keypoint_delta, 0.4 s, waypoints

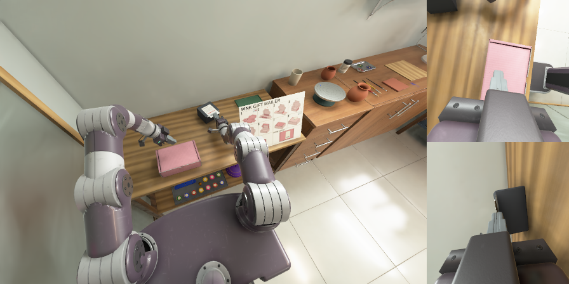R 12 795 749, -36 13 92, 8 99 -11, 0. L -217 713 480, 47 87 16, 31 1 -95, 0. Base. Head -20 56. Camera 1635, 0 83 56, 100 0 0

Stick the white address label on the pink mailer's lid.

R508467471500507499500498500 L501500501500500496497501504 B500500500 E500500
